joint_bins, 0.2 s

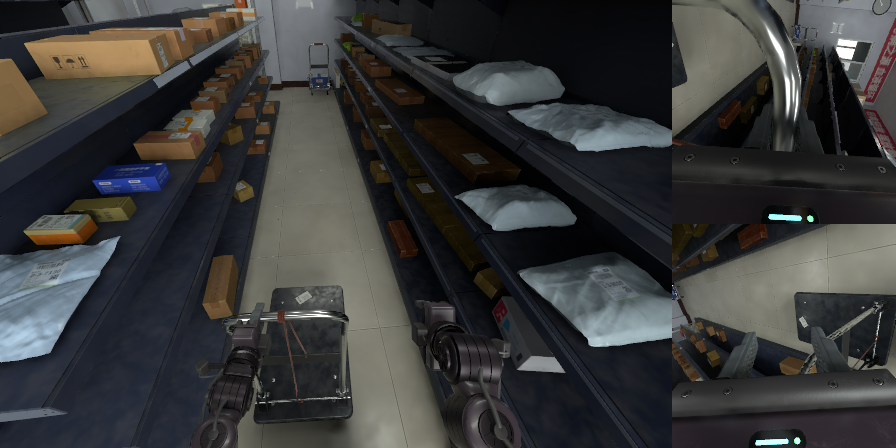R joints -22 14 -17 135 26 -66 -94, 452 -190 871, 70 0 -71, -71 0 -70, 60. L joints -22 16 -19 106 21 -4 -79, 518 193 797, 98 -2 -20, 20 1 98, 23. Torso joints 695. Base. Head 0 40. Camera 140 -1 1416, 76 0 -65, 0 -100 0

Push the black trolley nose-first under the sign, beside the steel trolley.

128 128 128 128 128 128 128 139 128 128 128 128 128 128 128 0 128 157 129 129 128 128
